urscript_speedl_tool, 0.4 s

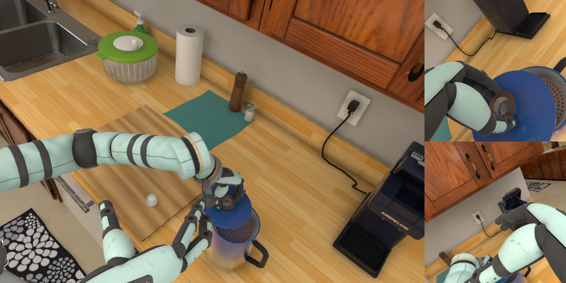R -30 291 179, -7 31 95, 100 3 6, 81, tips 13 -10 103, 18 89 104, 3 90 105. L 103 610 409, 6 99 -11, -85 -1 -53, 32, tips 13 -16 105, 18 -61 105, 3 -61 105. Base. Camera 813, 8 71 70, 99 -11 0

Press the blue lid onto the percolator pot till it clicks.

speedl(in_tool([-0.001, 0.001, -0.002, 0.00, 0.00, 0.00]), a=5) # right
rq_move(0) # right
set_thumb([0.000, 0.000, 0.000]) # right
set_index([0.000, 0.000, 0.000]) # right
set_middle([0.000, 0.000, 0.000]) # right
speedl(in_tool([0.067, -0.030, 0.042, -0.01, 0.01, 0.12]), a=5) # left
rq_move(200) # left
set_thumb([0.000, 0.000, 0.000]) # left
set_index([0.000, 0.000, 0.000]) # left
set_middle([0.000, 0.000, 0.000]) # left
set_base([0.000, 0.000, 0.000])
